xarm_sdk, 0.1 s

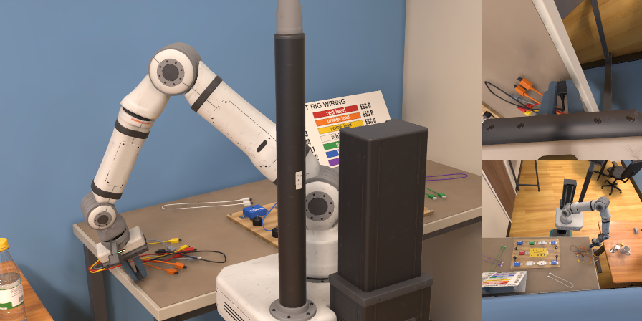R 385 309 845, 20 -41 -89, 29 89 -34, 14. Base. Camera -1044 737 1576, 85 -43 -29, -46 -89 -3
arm.set_servo_cartesian([385.3, 308.6, 845.5, -158.8, 17.3, 168.8])
arm.set_gripper_position(107)
base.move(0.0, 0.0, 0.0)

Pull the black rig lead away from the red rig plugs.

arm.set_servo_cartesian([384.8, 316.4, 847.4, -162.4, 17.7, 168.3])
arm.set_gripper_position(0)
